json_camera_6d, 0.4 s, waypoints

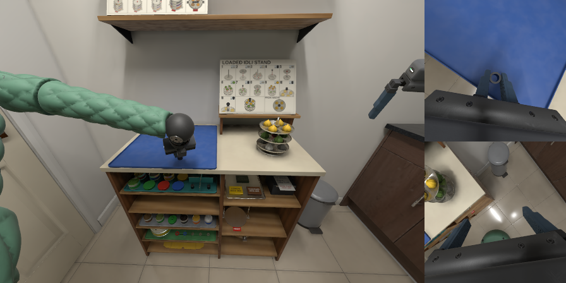R 469 -59 339, 16 67 72, 88 23 -41, 110. L -140 53 607, -21 45 87, 93 -18 31, 21. Base. Camera 398, 0 -87 -49
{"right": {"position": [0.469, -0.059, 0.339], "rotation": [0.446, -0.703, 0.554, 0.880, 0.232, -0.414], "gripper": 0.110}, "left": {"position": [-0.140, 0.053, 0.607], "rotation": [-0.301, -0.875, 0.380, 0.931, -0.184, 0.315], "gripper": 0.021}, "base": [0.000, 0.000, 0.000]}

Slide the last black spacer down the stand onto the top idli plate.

{"right": {"position": [0.470, -0.059, 0.338], "rotation": [0.446, -0.703, 0.553, 0.880, 0.232, -0.414], "gripper": 0.110}, "left": {"position": [-0.070, -0.001, 0.599], "rotation": [-0.301, -0.875, 0.379, 0.931, -0.183, 0.317], "gripper": 0.000}, "base": [0.000, 0.000, 0.000]}
